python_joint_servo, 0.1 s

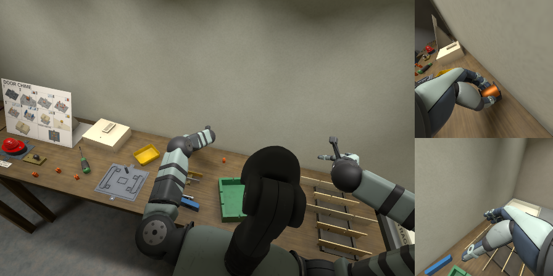R joints 170 39 45 132 77 5 71, 476 -268 404, 68 26 -68, 35 -93 -1, 81, tips 13 -10 103, 18 89 104, 3 90 105, -11 90 102. L joints 99 12 35 54 57 8 54, 681 325 70, 47 -4 -88, -8 -100 0, 19, tips 13 -23 104, 20 -54 105, 6 -55 105, -8 -34 52. Torso joints 781. Base. Camera -99 58 972, 67 15 -72, 26 -96 5
right.servo_j([2.970, 0.684, 0.789, 2.305, 1.343, 0.079, 1.237])
right.gripper.move(0.081)
right.move_thumb(0.013, -0.010, 0.103)
right.move_index(0.018, 0.089, 0.104)
right.move_middle(0.003, 0.090, 0.105)
right.move_ring(-0.011, 0.090, 0.102)
left.servo_j([1.724, 0.210, 0.604, 0.941, 1.001, 0.138, 0.948])
left.gripper.move(0.019)
left.move_thumb(0.013, -0.023, 0.104)
left.move_index(0.020, -0.054, 0.105)
left.move_middle(0.006, -0.055, 0.105)
left.move_ring(-0.008, -0.034, 0.052)
torso.move(0.781)
base.move(0.000, 0.000, 0.000)

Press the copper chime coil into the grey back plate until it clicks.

left.servo_j([1.847, 0.249, 0.615, 1.069, 1.019, 0.140, 0.918])
left.gripper.move(0.004)
left.move_thumb(0.016, -0.051, 0.092)
left.move_index(0.018, -0.040, 0.100)
left.move_middle(0.005, -0.039, 0.098)
left.move_ring(-0.008, -0.034, 0.051)
